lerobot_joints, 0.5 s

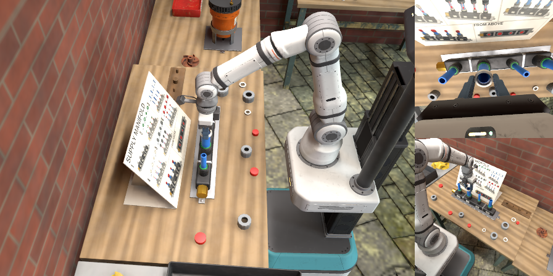R joints -3 11 116 0 53 5, 491 19 170, 0 0 -100, -5 -100 0, 42. Torso joints 429. Base. Camera 476 941 1276, 1 -63 -78, -100 -2 1
{"j1.pos": -2.6, "j2.pos": 10.9, "j3.pos": 116.1, "j4.pos": -0.3, "j5.pos": 53.0, "j6.pos": 5.4, "grip.pos": 38, "t1.pos": 429.4, "forward.pos": 0.0, "left.pos": 0.0, "turn_left.pos": 0.0}

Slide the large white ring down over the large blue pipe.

{"j1.pos": -2.6, "j2.pos": 15.1, "j3.pos": 120.0, "j4.pos": -0.5, "j5.pos": 44.3, "j6.pos": 5.7, "grip.pos": 34, "t1.pos": 429.5, "forward.pos": 0.2, "left.pos": 0.0, "turn_left.pos": 0.0}
